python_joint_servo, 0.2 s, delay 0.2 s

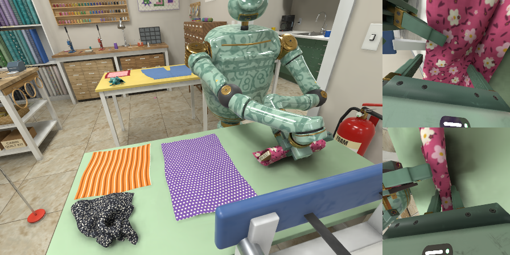R joints 77 -5 -55 33 130 -136 2, 518 -6 869, -52 26 -81, 84 -1 -54, 23. L joints 50 22 -79 118 27 -114 27, 484 44 861, 83 -1 -56, -56 0 -83, 109. Torso joints 290. Base. Camera 995 -493 1338, -84 19 -51, 25 97 -5
right.servo_j([1.337, -0.087, -0.965, 0.572, 2.269, -2.377, 0.027])
right.gripper.move(0.023)
left.servo_j([0.867, 0.379, -1.382, 2.058, 0.469, -1.998, 0.471])
left.gripper.move(0.109)
torso.move(0.290)
base.move(0.000, 0.000, 0.000)

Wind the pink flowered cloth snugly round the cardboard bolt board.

right.servo_j([1.332, -0.068, -0.967, 0.619, 2.246, -2.355, 0.035])
right.gripper.move(0.019)
left.servo_j([0.867, 0.380, -1.387, 2.054, 0.467, -1.993, 0.471])
left.gripper.move(0.110)
